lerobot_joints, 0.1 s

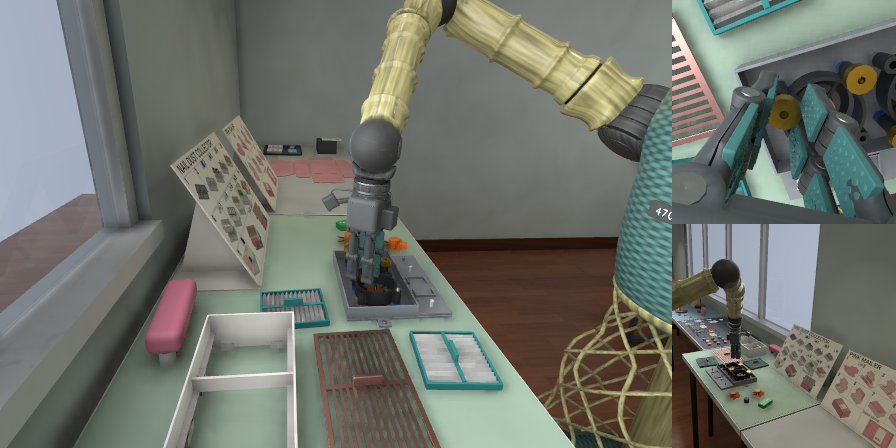R joints 125 29 42 115 -72 -54 -80, 663 -114 90, 2 -1 -100, -54 -84 0, 21. Torso joints 570. Base. Camera 797 507 426, -12 -92 -36, -99 11 4
{"j1.pos": 124.6, "j2.pos": 29.5, "j3.pos": 41.8, "j4.pos": 115.1, "j5.pos": -72.4, "j6.pos": -53.6, "j7.pos": -80.3, "grip.pos": 19, "t1.pos": 570.2, "forward.pos": 0.0, "left.pos": 0.0, "turn_left.pos": 0.0}

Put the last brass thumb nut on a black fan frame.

{"j1.pos": 125.0, "j2.pos": 31.9, "j3.pos": 43.4, "j4.pos": 119.7, "j5.pos": -74.0, "j6.pos": -54.7, "j7.pos": -93.6, "grip.pos": 16, "t1.pos": 570.1, "forward.pos": 0.0, "left.pos": 0.0, "turn_left.pos": 0.0}
